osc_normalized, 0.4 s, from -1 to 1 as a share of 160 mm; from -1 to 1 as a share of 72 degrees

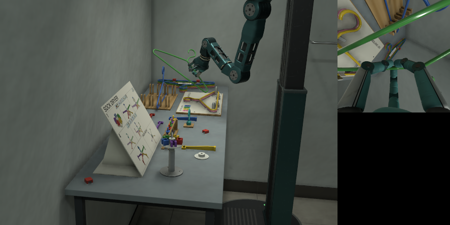R 393 -343 1035, 43 -73 -54, 17 -52 84, 7, tips 0 -10 150, 8 5 150, -15 8 153. Base. Camera 278 2037 1528, 10 -95 -30, -99 -11 1

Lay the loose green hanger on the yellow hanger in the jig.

[-0.128, -0.105, -0.174, -0.095, 0.252, 0.368, 1.00, 0.000, 0.000, 0.000, 0.000, 0.000, 0.000, 0.000, 0.000, 0.000, 0.000, 0.000, 0.000]
